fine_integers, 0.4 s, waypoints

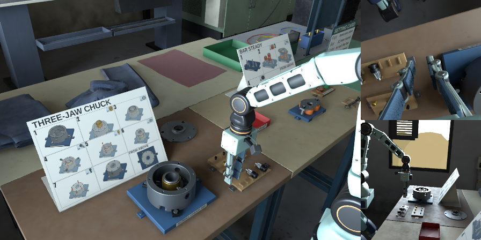R 383 -26 92, 0 1 -100, 21 98 1, 26. Camera 68 691 805, 50 -67 -55, -79 -61 3
38257,-2573,9158,3360,31229,201,2634

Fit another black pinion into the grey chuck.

34152,-14604,6568,3346,31281,56,2641
